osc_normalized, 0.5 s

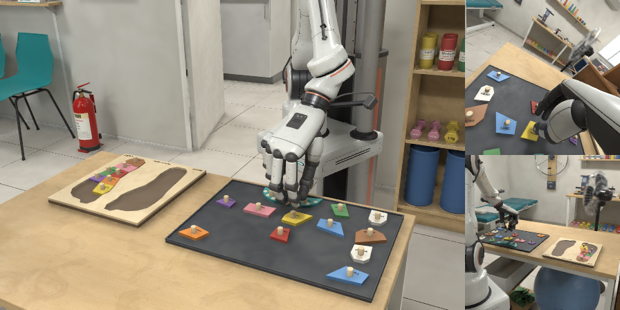R 493 419 79, 1 1 -100, 99 13 2, 15, tips 21 48 177, 34 85 179, 9 85 178, -14 57 94, -30 56 84. Camera 1140 1083 588, -53 -74 -40, -80 60 -4

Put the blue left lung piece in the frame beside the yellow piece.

[-0.231, 0.356, -0.083, -0.010, 0.012, -0.049, 0.79, 0.000, 0.000, 0.000, 0.000, 0.000, 0.000, 0.000, 0.000, 0.000, 0.000, 0.000, 0.000, 0.000, 0.000, 0.000]
